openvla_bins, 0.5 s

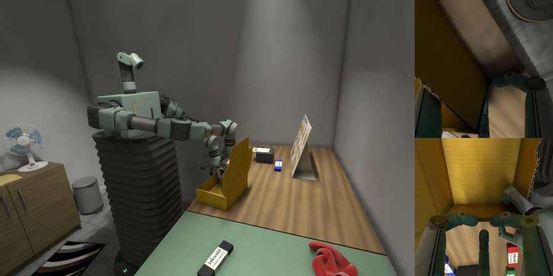R 134 175 1059, 9 95 31, -46 -24 86, 22, tips 0 -20 134, 17 10 133, -15 9 133. L 85 246 1122, 28 95 13, -80 16 59, 36, tips 0 26 133, 22 -13 133, -22 -13 132. Base. Camera 561, -7 -96 -28

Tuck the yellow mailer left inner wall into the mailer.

118 110 112 128 128 128 37 128 129 127 128 128 128 128 128 128 128 118 125 128 128 128 66 128 128 128 128 128 128 128 128 128 128 128 128
